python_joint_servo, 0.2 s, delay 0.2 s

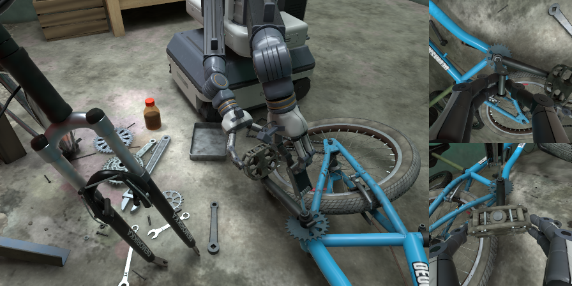R joints -65 73 274 61 -33 27, 295 643 207, -13 86 -50, 98 5 -17, 97, tips 0 -59 145, 12 55 147, -12 56 147. L joints 62 91 215 -18 -81 43, 300 805 318, -19 30 -93, 20 -92 -34, 7, tips 0 15 145, 12 -9 146, -12 -9 147. Torso joints 25. Camera 681 1176 821, -32 -68 -66, -90 43 0
right.servo_j([-1.142, 1.271, 0.274, 1.067, -0.568, 0.463])
right.gripper.move(0.097)
right.move_thumb(0.000, -0.059, 0.145)
right.move_index(0.012, 0.055, 0.147)
right.move_middle(-0.012, 0.056, 0.147)
left.servo_j([1.085, 1.591, 0.215, -0.319, -1.412, 0.749])
left.gripper.move(0.007)
left.move_thumb(0.000, 0.015, 0.145)
left.move_index(0.012, -0.009, 0.146)
left.move_middle(-0.012, -0.009, 0.147)
torso.move(0.025)

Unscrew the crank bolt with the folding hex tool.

right.servo_j([-1.143, 1.272, 0.275, 1.071, -0.566, 0.461])
right.gripper.move(0.082)
right.move_thumb(0.000, -0.022, 0.143)
right.move_index(0.012, 0.023, 0.144)
right.move_middle(-0.012, 0.022, 0.145)
left.servo_j([1.070, 1.587, 0.218, -0.311, -1.412, 1.641])
left.gripper.move(0.000)
left.move_thumb(0.000, 0.002, 0.140)
left.move_index(0.012, -0.001, 0.142)
left.move_middle(-0.012, 0.000, 0.143)
